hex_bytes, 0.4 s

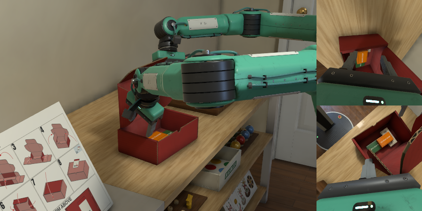R 54 494 1519, 9 88 -47, -88 -16 -45, 0. L -43 547 1298, -13 85 50, -71 -44 55, 66. Base. Camera 664, 1 35 94, 100 -2 0

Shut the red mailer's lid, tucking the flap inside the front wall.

81F7F58CC8D572686BFFF7D47FF7B3A7060469365F800800800
